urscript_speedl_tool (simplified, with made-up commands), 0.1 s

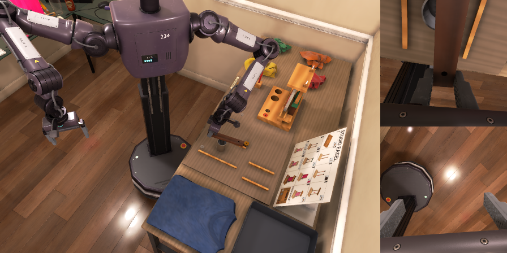R -436 841 573, 0 100 0, -95 0 -30, 110. L 143 1079 786, -22 97 8, -38 -1 -92, 27. Base. Camera 2000, 3 80 61, 100 -3 0

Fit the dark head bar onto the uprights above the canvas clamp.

right: speedl(in_tool([0.000, -0.003, -0.001, 0.00, 0.00, 0.00]), a=5)
right: rq_move(0)
left: speedl(in_tool([0.121, -0.164, -0.173, -0.22, 0.07, -0.64]), a=5)
left: rq_move(255)
set_base([0.000, 0.000, 0.00])
